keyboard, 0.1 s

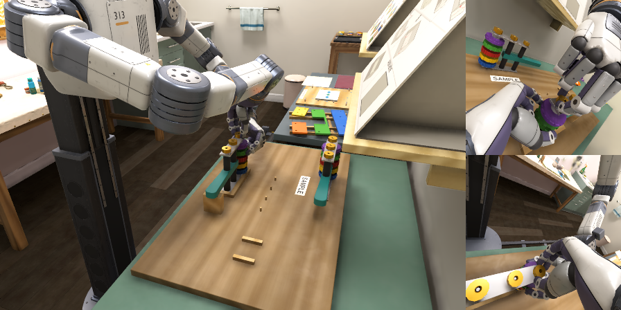R 15 406 919, 0 100 -1, -48 1 87, 18, tips 14 29 124, 24 63 125, 6 62 125, -10 41 61, -21 40 55. L 19 464 923, -54 34 -77, -82 0 57, 32, tips 15 -14 124, 16 -77 125, 6 -45 63, -10 -43 56, -22 -42 51. Base. Camera 567, 0 46 89, 100 1 0

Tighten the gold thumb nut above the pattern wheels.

R> e10 x15 thumb 0 1 0 index 0 -1 0 ring -1 0 -1 L> x15
